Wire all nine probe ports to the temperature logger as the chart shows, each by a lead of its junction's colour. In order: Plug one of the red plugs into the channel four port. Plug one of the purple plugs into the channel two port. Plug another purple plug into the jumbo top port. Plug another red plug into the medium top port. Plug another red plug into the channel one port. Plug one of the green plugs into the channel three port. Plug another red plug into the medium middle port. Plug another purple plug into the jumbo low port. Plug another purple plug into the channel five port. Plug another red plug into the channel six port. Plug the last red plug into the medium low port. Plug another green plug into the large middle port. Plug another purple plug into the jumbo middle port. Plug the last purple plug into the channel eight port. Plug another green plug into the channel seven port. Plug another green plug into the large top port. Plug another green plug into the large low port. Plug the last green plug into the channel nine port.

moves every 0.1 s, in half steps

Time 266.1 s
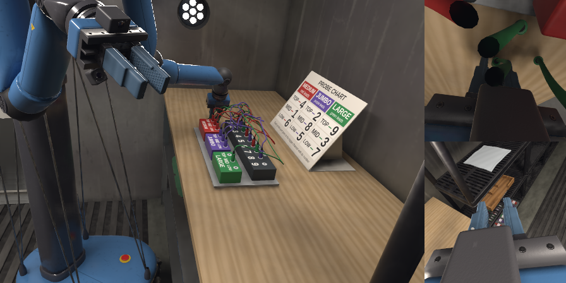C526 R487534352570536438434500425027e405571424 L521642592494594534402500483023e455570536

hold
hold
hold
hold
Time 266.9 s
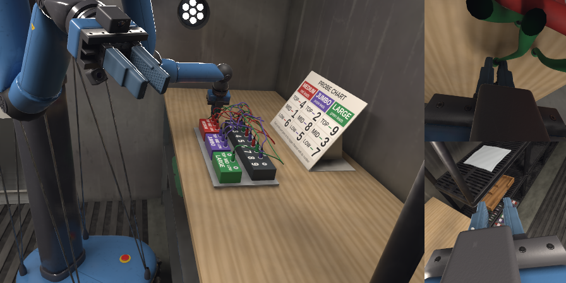C526 R487534352570536438434500425027e405571424 L521637592495594534402501483010e454570535

L500434491
L500418484
L500408475
L501404458
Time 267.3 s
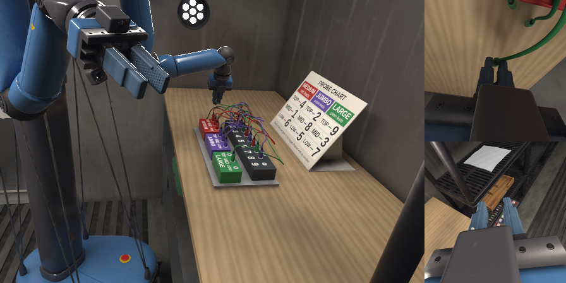C526 R487534352570536438434500425027e405571424 L521621588495594535401501483010e452570533

L501404442
L504414422497494499500
L508428404493488495500
L509450394486478487500
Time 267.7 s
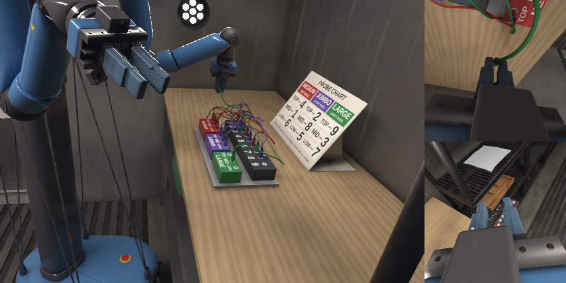C526 R487534352570536438434500425027e405571424 L522602571496594532402503479010e452570531

L510468391478468478500
L510482396473460472500
L510490400471456468500
L511494406470454467500
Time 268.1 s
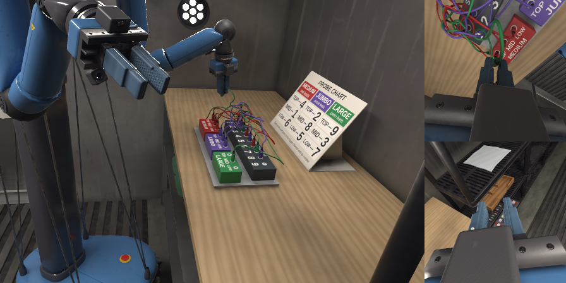C526 R487534352570536438434500425027e405571424 L524596546511598514417516447010e447571529

L510496412468452468500
L511498413468452468500
L511500413469452465500
L509504414469454465500
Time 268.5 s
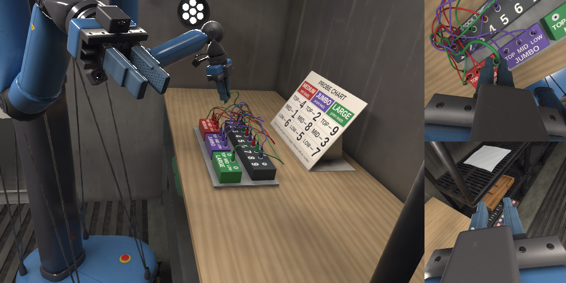C526 R487534352570536438434500425027e405571424 L526596527533594499446518418010e435571528

L508506417470454467500
L510510416471456468500
L510518416472460470500
L509528419475464473500
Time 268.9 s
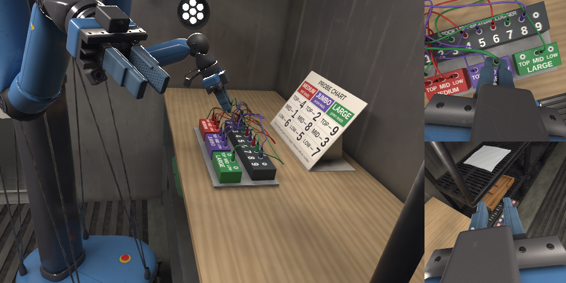C526 R487534352570536438434500425027e405571424 L528599510554584495479508403010e423569533

L508538422479470475500
L508548429484480484500
L507554439490488490500
L506554453494494494500
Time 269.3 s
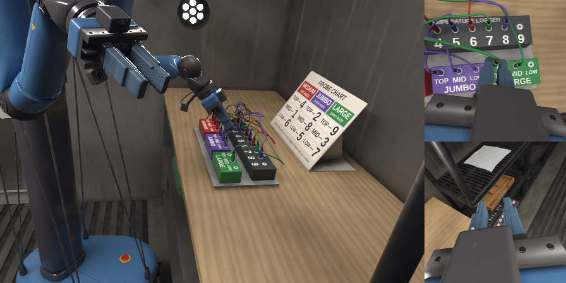C526 R487534352570536438434500425027e405571424 L530610496564577496494500400010e424569539

L504552466
L502542478
L500532488
L501518493
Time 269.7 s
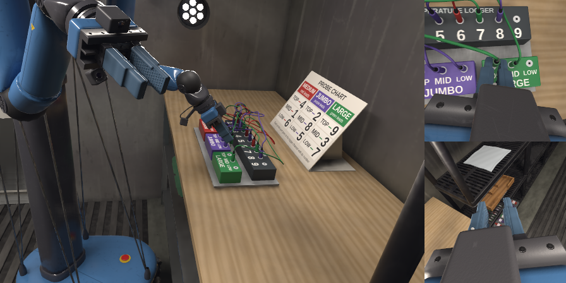C526 R487534351570536438434500425027e405571424 L531618492564577496494499400010e427569539

hold
hold
hold
L500510500
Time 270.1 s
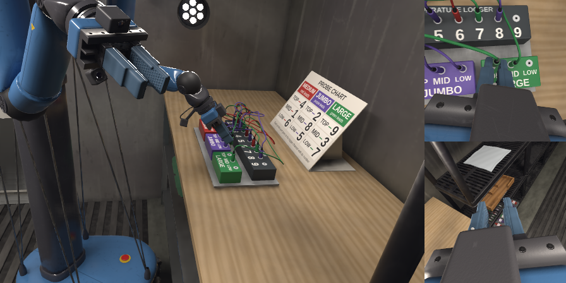C526 R487534352570536438434500425027e405571424 L531619491564577496494499400010e427569538

L501520502
L501522502
L498520501
L498518501
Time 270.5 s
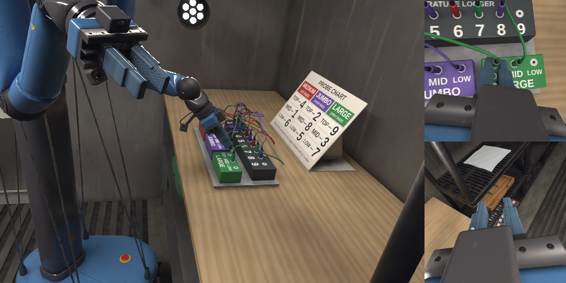C526 R487534352570536438434500425027e405571424 L531623491564577496494499400010e427569538

L500516500
L502512499
L499510498
hold
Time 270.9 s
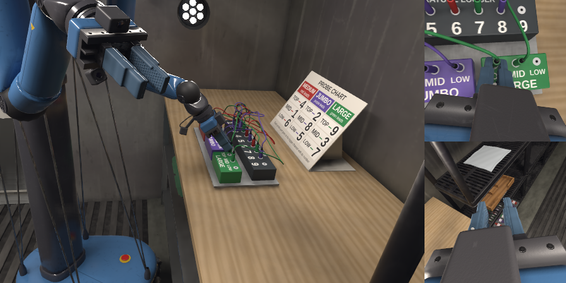C526 R487534352570536438434500425027e405571424 L531626491564576496494499400010e427569538

hold
hold
L498510501
L497518502501500502500
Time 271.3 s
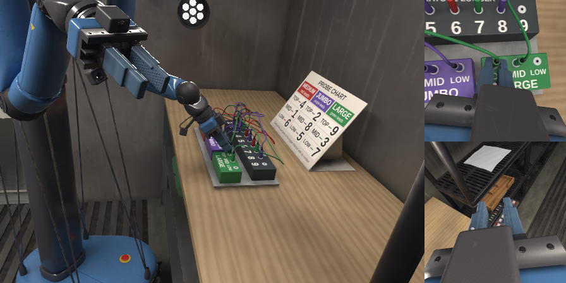C526 R487534352570536438434500425027e405571424 L531627491565576496494499400010e427569538

L493526504503500505500
L491532508505500509500
L489534509
L489526509503500510500
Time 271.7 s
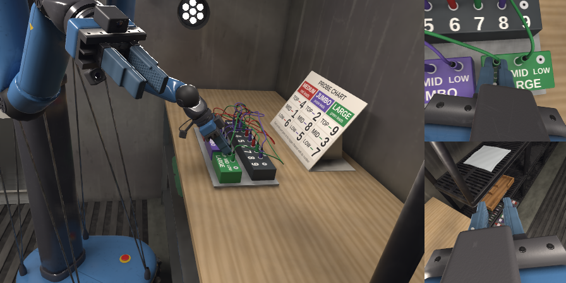C526 R486534351570536438434500425027e405570424 L530629491564576496494500400011e428569538

L489528509
L489526509
L494516506501498506500
L499504503499498503500
L500502500
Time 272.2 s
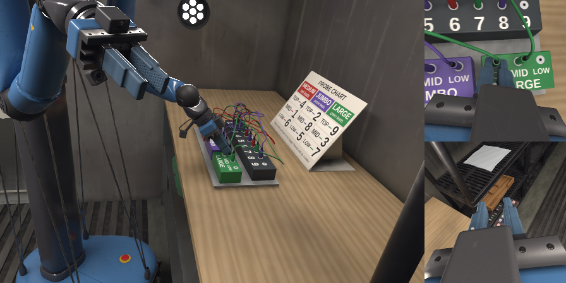C526 R487534351570537438434500425027e405571424 L530629491564577496494499400011e428570538

L500502500500500500500
hold
hold
L501502502501500502517
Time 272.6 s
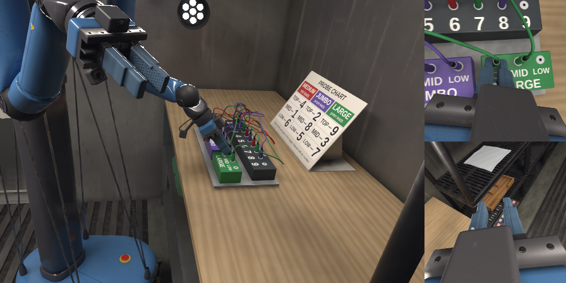C526 R487534352570536438434500425027e405571424 L530629491564576496494499400011e428570538

hold
hold
hold
L497496499
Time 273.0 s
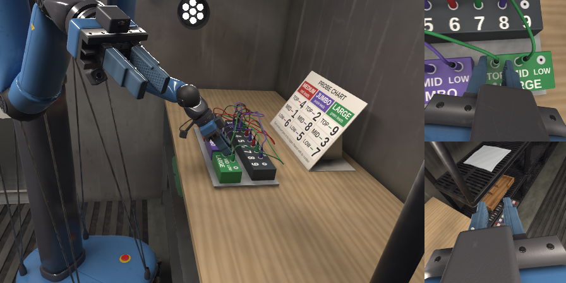C526 R487534352570536438434500425027e405571424 L531629492564577496494500400028e428570538

L482480501
L470462503500500500497
L475450505503500501500
L485442511505500504500
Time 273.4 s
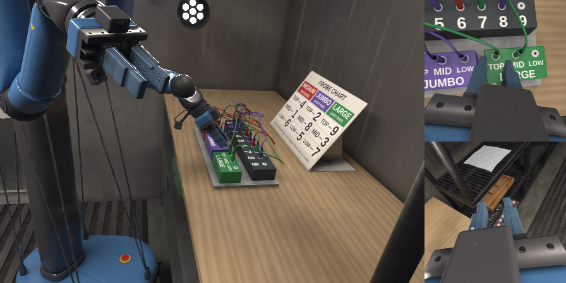C526 R487534351570536438434500425027e405571424 L526622492564577497494501400028e424569541

L490434527511504507500
L490430543518506515500
L493434564522510522500
L495442581524512526500
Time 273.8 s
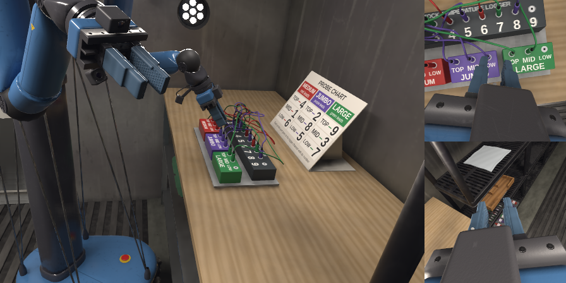C526 R487534351570536438434500425027e405571424 L524607501555584503488511401025e423568539

L497456592523516528500
L499466595520520532500
L501476596515524535500
L501484596510528534500
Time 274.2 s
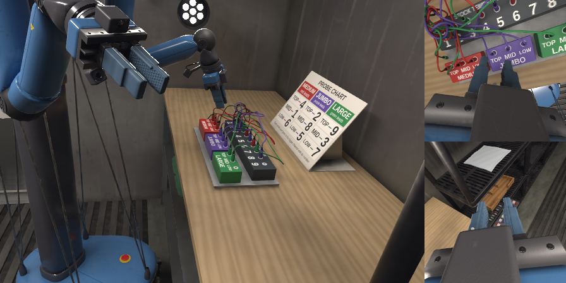C526 R487534351570536438434500425027e405571424 L523599522535593508470520407025e428570531

L502488593504530532500
L503490595499534531500
L504494597494536522500
L505498598492538509500
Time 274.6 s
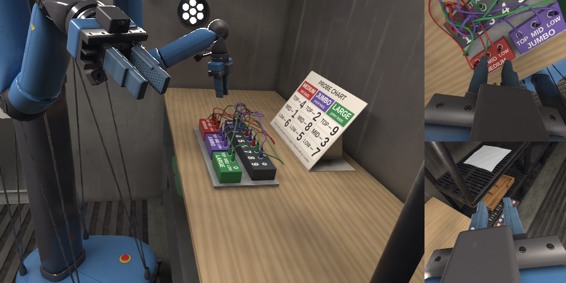C526 R487534351570537438434500425027e405571424 L524597545516599499440509420025e442571528

L505500603491540500500
L505504603490542494500
L505514603491542492500
L504524601488540491500
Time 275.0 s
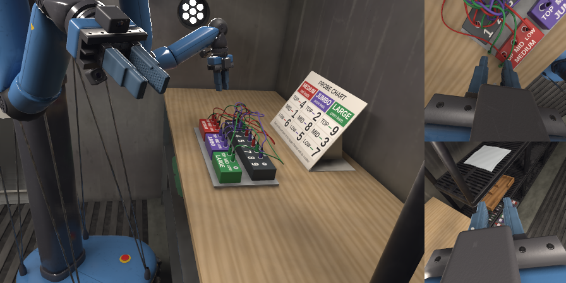C526 R487534351570536438434500425027e405571424 L525599567518597485419506442025e451570534

L505536589485536494500
L504546571483534498500
L502556540480532505500
L501560513479528507500
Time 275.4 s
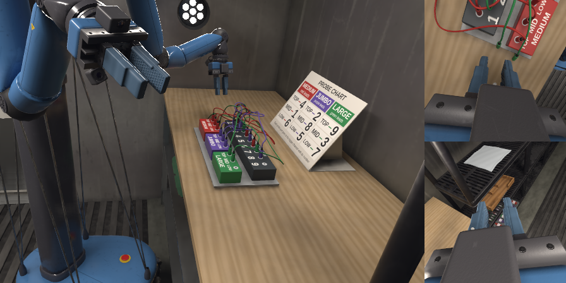C526 R487534352570536438434500425027e405571424 L526610579511593466406498465025e460568545

L500558496479522507500
L499552487482518505500
L500542484489514501500
L502532487495508498500
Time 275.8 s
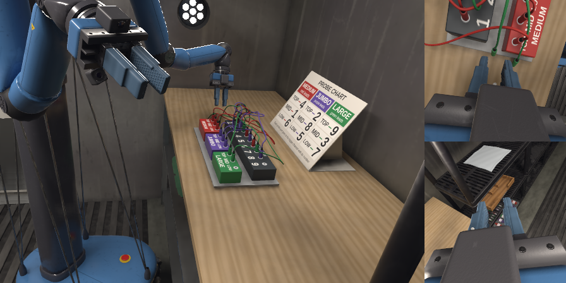C526 R487534352570536438434500425027e405571424 L526621577503589454403492478025e465566550

L501518493499502498500
L499506498
hold
hold
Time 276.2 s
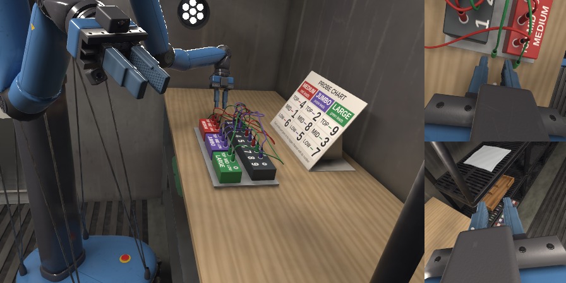C526 R487534352570536438434500425027e405571424 L526623576503589454403493478025e465566549

L499518498511498503496
L497538495522498506500
L498546492522498506500
L499548489516498505500
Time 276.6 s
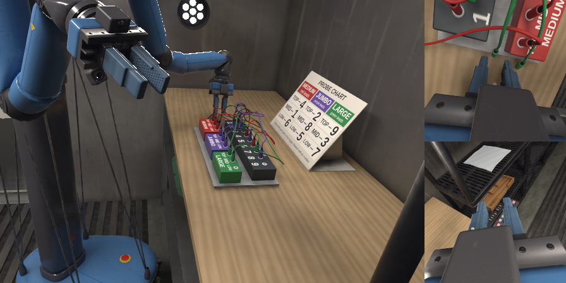C526 R487534352570536438434500425027e405571424 L525631575500594466403492476020e463567546

L499546487508498502500
L498542488505498502500
L500530491
L499518494
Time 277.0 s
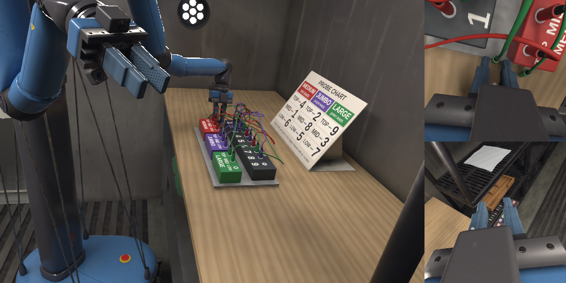C526 R487534352570536438434500425027e405571424 L525638573500595470404492475021e462567544

L499512494499500498479
hold
L501502497
hold
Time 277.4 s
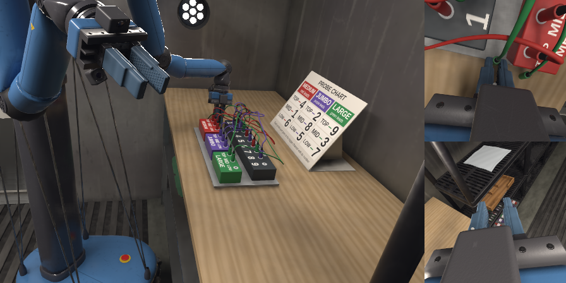C526 R487534352570536438434500425027e405571424 L525639573500595470404492475010e462567544

hold
hold
L500484500
L501464502
L500444504
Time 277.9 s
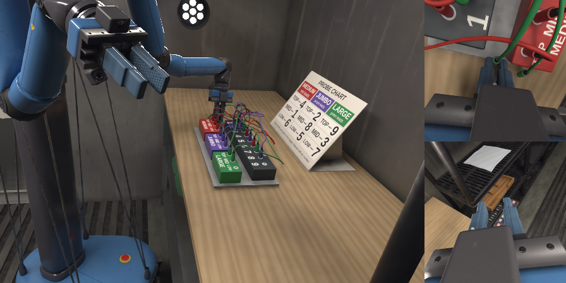C526 R487534352570536438434500425027e405571424 L525636573500595470404492475010e462568543

L499430503498496501500
L501414497497492499500
L505404488497486495500
L507402471496480493500
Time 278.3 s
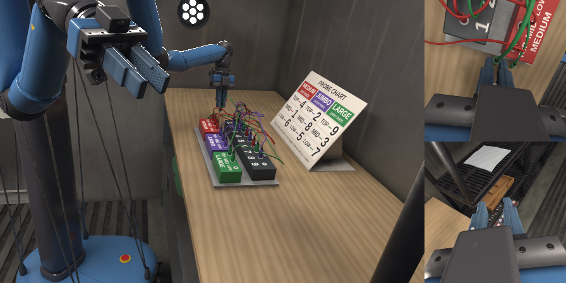C526 R487534351570536438434500425027e405571424 L526620573503595469405493470010e460568542

L511404450493474492500
L517418428492468491500
L519434409491462489500
L519454395490458487500
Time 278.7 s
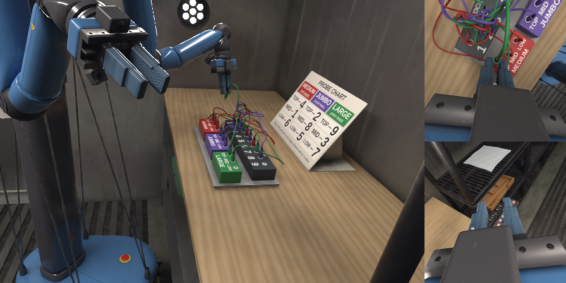C526 R487534352570536438434500425027e405571424 L528601560516593468413498450010e454570536

L518470389490454487500
L516480385491452484500
L513486389491454484500
L511490393491456484500
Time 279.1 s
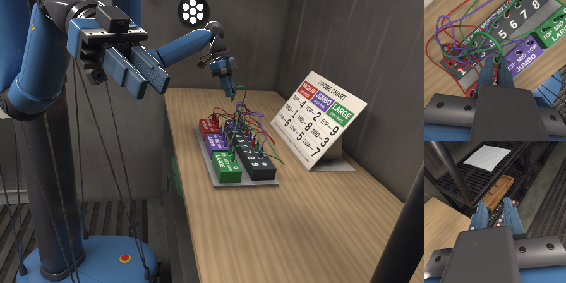C526 R487534351570536438434500425027e405571424 L532595533538589474439503421010e438571527

L509494398491458484500
L506496405492460486500
L504498410491464489500
L503502420492472491500
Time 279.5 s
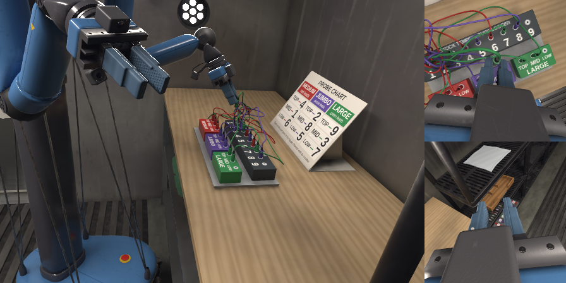C526 R487534352570536438434500425027e405571424 L533594512553583483466503406010e427570530

L503504432495478491500
L501506437496480493500
L499508438496482493500
L499512438496484493500
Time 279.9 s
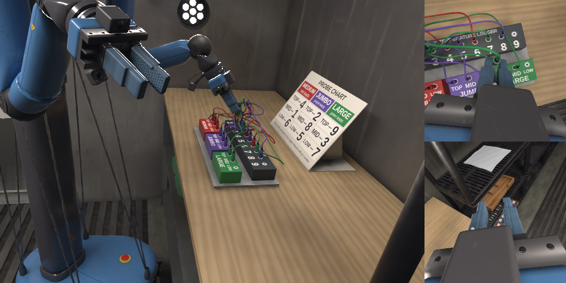C526 R487534352570536438434500425027e405571424 L534595498560579490482502402010e428570534

L500514440497486495500
L500518440498490497500
L500524443498492497500
L499530445497494499500
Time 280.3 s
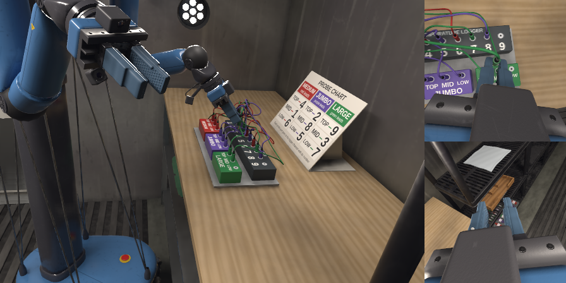C526 R487534352570536438434500425027e405571424 L534600485564577495491500400010e433571534

L498534448497496499500
L500538452499498498500
L500544456
L501548465
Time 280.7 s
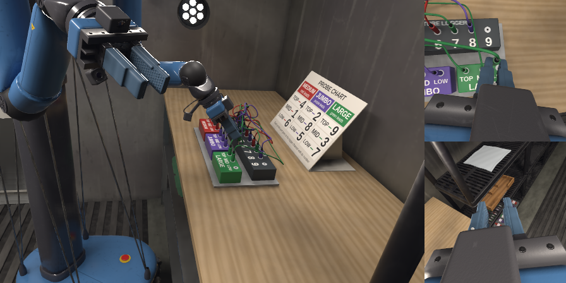C526 R487534352570536438434500425027e405571424 L534607476564577496494500400010e438571531

L500550475
L500544484
L500534491
L500518496500500500500
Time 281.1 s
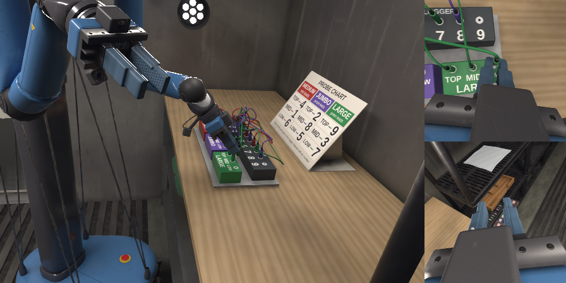C526 R487534352570536438434500425027e405571424 L534617471564577496494500400010e440571530

hold
hold
hold
L498510501
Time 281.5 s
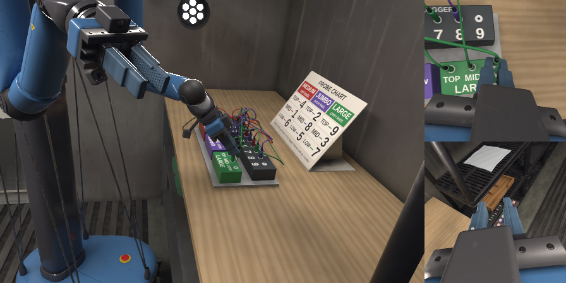C526 R487534352570536438434500425027e405571424 L534619470564577496494499400010e440571530

L497518502
L498520501
L499520498
L499518498
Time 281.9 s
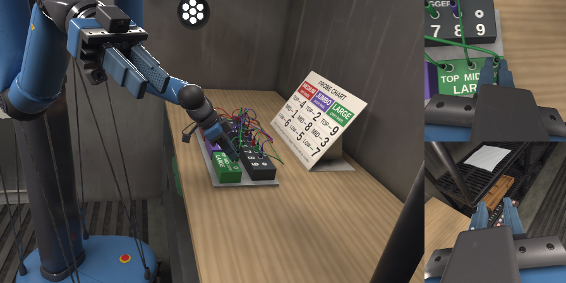C526 R487534352570536438434500425027e405571424 L534623471564577496494500400010e440571530

L499516498
L500512500
L500508500
L499506498
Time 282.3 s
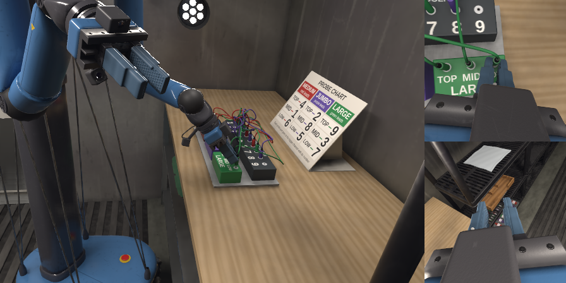C526 R487534352570536438434500425027e405571424 L534626471564577496494499400010e440571530

hold
hold
hold
L498510501
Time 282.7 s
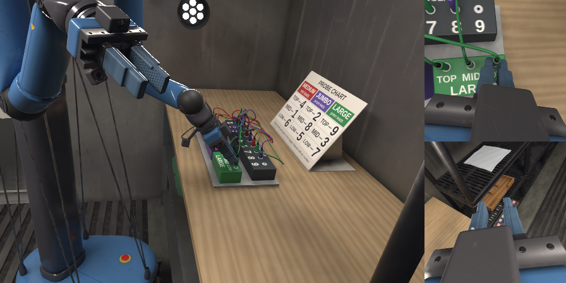C526 R487534352570536438434500425027e405571424 L534626471564576496494500400010e440571530

L497518502501500502500
L494526506503500505500
L492530509505500509500
L490532510
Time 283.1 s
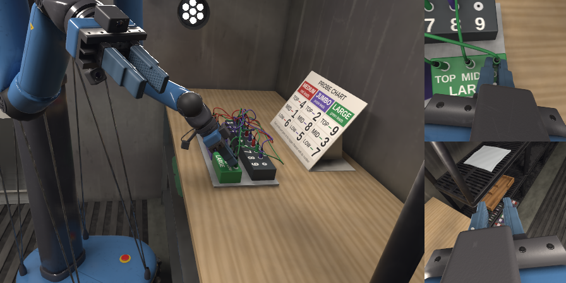C526 R486534352570536438434500425027e405571424 L534628471564576496494500400010e441571529

L492528509505500509500
L492526509
L493524508
L496514505501500506500
